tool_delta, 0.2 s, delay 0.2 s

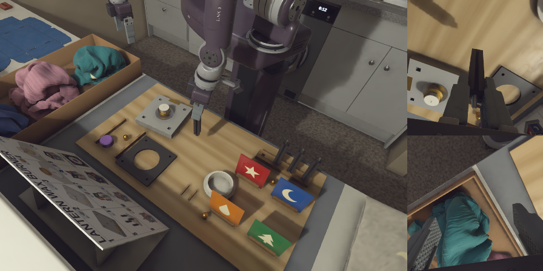R -271 514 909, 0 100 0, 56 0 -83, 94. L 12 550 536, -15 99 4, -26 0 -97, 19. Base. Camera 720, 4 78 63, 100 -6 0

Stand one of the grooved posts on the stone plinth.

R500500500 L422491511490499440492 B500500500
